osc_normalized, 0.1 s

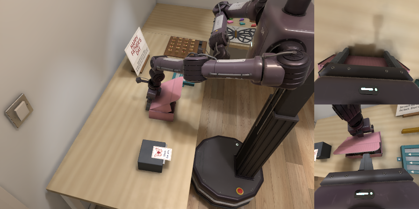R 385 -53 180, 68 18 -71, 8 -98 -18, 0. L 583 3 23, 18 0 -98, 2 -100 0, 108. Base. Camera 390 850 939, 12 -67 -74, -98 -20 2

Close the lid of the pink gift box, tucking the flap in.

[0.006, 0.024, 0.018, 0.027, 0.020, 0.019, 0.99, 0.000, 0.000, 0.000, 0.000, 0.000, 0.000, -0.96, 0.000, 0.000, 0.000]
